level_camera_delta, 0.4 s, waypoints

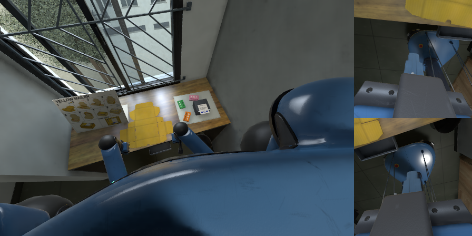R 17 785 217, 0 100 0, 98 0 20, 0. L -322 784 149, 0 100 0, 98 0 19, 0. Base. Camera 959, 0 89 45, 100 0 0

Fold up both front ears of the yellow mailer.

R499500500500500500500 L500500501500500500501 B566529505
